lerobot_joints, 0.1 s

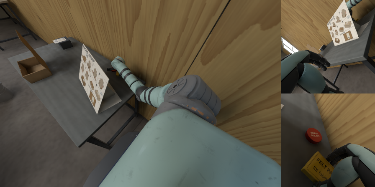R joints 35 17 19 65 9 -82 59, 573 -455 843, 0 0 -100, 67 -75 0, 44, tips 13 8 104, 18 64 105, 3 65 105. L joints -23 16 26 134 101 -86 -24, 290 291 936, 32 -27 -91, -70 58 -42, 59, tips 13 -3 104, 18 -75 105, 4 -75 105. Torso joints 309. Base. Head -52 53. Camera 69 -59 1428, 33 -47 -82, -78 -62 5
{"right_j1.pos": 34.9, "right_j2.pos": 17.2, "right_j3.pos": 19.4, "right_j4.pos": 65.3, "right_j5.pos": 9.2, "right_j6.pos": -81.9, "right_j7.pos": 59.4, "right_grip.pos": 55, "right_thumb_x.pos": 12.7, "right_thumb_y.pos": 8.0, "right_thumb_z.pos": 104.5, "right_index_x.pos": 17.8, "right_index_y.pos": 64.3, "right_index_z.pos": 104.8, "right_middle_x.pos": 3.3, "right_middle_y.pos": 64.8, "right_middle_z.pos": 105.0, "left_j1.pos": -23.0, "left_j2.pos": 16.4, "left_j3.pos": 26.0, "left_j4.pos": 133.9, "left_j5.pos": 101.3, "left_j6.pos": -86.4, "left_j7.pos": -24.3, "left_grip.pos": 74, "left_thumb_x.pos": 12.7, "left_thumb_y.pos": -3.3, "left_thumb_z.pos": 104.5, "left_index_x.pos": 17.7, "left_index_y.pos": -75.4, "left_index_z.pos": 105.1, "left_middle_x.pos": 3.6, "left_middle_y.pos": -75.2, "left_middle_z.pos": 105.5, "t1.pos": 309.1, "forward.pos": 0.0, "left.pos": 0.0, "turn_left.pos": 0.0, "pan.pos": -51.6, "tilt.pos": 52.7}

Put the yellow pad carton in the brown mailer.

{"right_j1.pos": 34.0, "right_j2.pos": 15.9, "right_j3.pos": 22.1, "right_j4.pos": 73.4, "right_j5.pos": 15.1, "right_j6.pos": -89.8, "right_j7.pos": 54.8, "right_grip.pos": 36, "right_thumb_x.pos": 13.7, "right_thumb_y.pos": 29.3, "right_thumb_z.pos": 101.4, "right_index_x.pos": 17.4, "right_index_y.pos": 50.3, "right_index_z.pos": 101.9, "right_middle_x.pos": 3.5, "right_middle_y.pos": 56.0, "right_middle_z.pos": 103.0, "left_j1.pos": -23.0, "left_j2.pos": 16.3, "left_j3.pos": 26.0, "left_j4.pos": 133.9, "left_j5.pos": 101.3, "left_j6.pos": -86.3, "left_j7.pos": -24.3, "left_grip.pos": 74, "left_thumb_x.pos": 12.8, "left_thumb_y.pos": -3.0, "left_thumb_z.pos": 104.5, "left_index_x.pos": 17.6, "left_index_y.pos": -75.6, "left_index_z.pos": 105.1, "left_middle_x.pos": 3.7, "left_middle_y.pos": -74.7, "left_middle_z.pos": 105.1, "t1.pos": 309.1, "forward.pos": 0.0, "left.pos": -0.2, "turn_left.pos": 0.0, "pan.pos": -51.6, "tilt.pos": 52.7}
